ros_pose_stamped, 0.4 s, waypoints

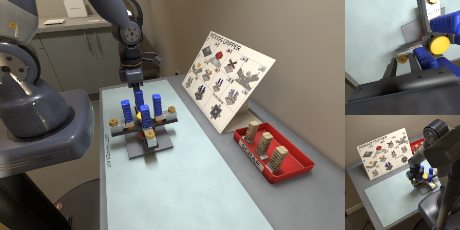R 335 85 128, 0 0 -100, -6 -100 0, 34. Base. Camera 293 -478 466, 23 76 -61, 95 -31 -3
pose: {position: {x: 0.3347, y: 0.0854, z: 0.1284}, orientation: {x: -0.999, y: 0.032, z: -0.002, w: 0.001}}
gripper: {position: 0.0335}
base: {forward: 0.0000, left: 0.0000, turn_left: 0.000}

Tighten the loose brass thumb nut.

pose: {position: {x: 0.3355, y: 0.0853, z: 0.1288}, orientation: {x: -1.000, y: -0.018, z: -0.001, w: 0.001}}
gripper: {position: 0.0000}
